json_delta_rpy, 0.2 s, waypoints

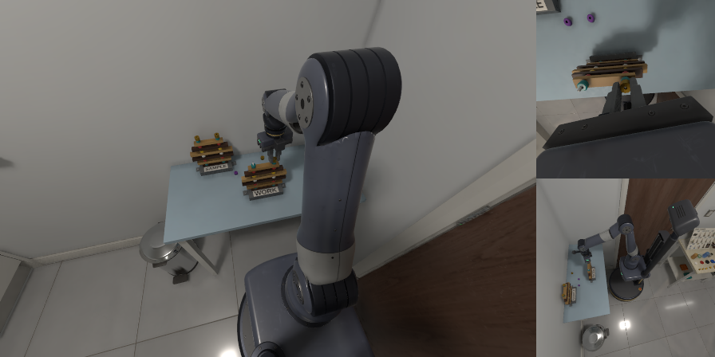R 488 -9 194, 0 0 -100, 19 -98 0, 18. Base. Head -14 53. Camera 13 135 720, 59 -15 -79, -25 -97 0

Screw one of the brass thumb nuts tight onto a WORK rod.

{"arm": {"position": {"x": 0.7, "y": -0.2, "z": -0.4}, "rotation": {"roll": 0.0, "pitch": 0.2, "yaw": 41.2}, "grip": 0.35}, "base": {"forward": 0.5, "left": -0.3, "turn_left": 0.0}}
